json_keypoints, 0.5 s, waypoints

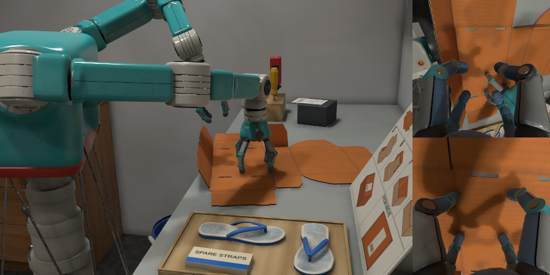R 557 -16 15, 0 1 -100, -64 77 1, 84, tips 0 -49 123, 56 0 123, 0 49 123, -50 0 123. L 469 100 133, 34 -7 -94, 76 60 23, 55, tips 0 34 123, 34 0 123, 0 -34 123, -34 0 123. Base. Camera 310 -1129 447, 10 95 -30, 99 -12 -4
{"right": {"points": [556.6, -17.0, 134.8, 589.9, -56.3, 14.5, 523.3, 24.2, 15.1], "thumb": [0.0, -48.7, 122.6], "index": [55.7, 0.0, 122.8], "middle": [0.0, 49.1, 123.1], "ring": [-49.6, 0.0, 123.0]}, "left": {"points": [428.5, 107.9, 245.5, 497.6, 122.2, 141.4, 440.6, 77.3, 124.2], "thumb": [0.0, 34.0, 123.1], "index": [34.0, 0.0, 122.9], "middle": [0.0, -33.9, 123.3], "ring": [-34.2, 0.0, 122.9]}, "base": [0.0, 0.0, 0.000]}

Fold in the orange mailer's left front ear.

{"right": {"points": [554.6, -16.9, 126.2, 588.1, -58.4, 6.7, 521.9, 22.7, 5.8], "thumb": [0.0, -48.9, 122.6], "index": [40.9, 0.0, 122.7], "middle": [0.0, 48.6, 123.1], "ring": [-45.2, 0.0, 123.2]}, "left": {"points": [395.5, 226.6, 224.0, 467.6, 233.3, 121.2, 410.9, 186.9, 105.7], "thumb": [0.0, 33.8, 123.0], "middle": [0.0, -34.3, 123.4], "ring": [-34.2, 0.0, 122.8]}}
